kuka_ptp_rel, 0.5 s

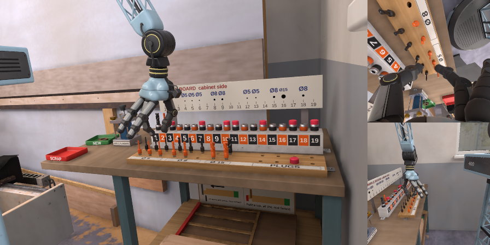R joints 17 50 -33 123 70 37 114, 456 -325 118, 9 15 -98, -76 65 3, 29, tips 0 -27 176, 30 125 157, 0 25 178, -30 124 157. Torso joints 677. Base. Camera -398 -556 311, 97 16 -20, 14 -98 -10

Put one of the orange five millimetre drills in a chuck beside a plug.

PTP_REL {A1 1.28, A2 1.09, A3 1.21, A4 0.19, A5 1.97, A6 -0.96, A7 -2.42}
GRIP(29.7)
